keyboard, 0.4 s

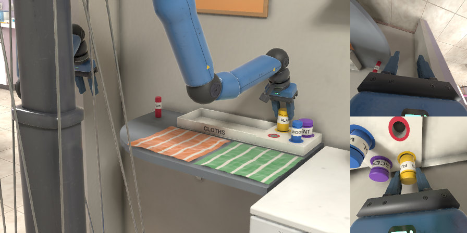R 380 476 1601, 25 90 35, -81 0 58, 39. L -314 434 1733, 15 95 27, -87 0 50, 48. Base. Camera 569, 0 29 96, 100 -1 0

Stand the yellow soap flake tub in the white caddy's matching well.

R> f26 x39
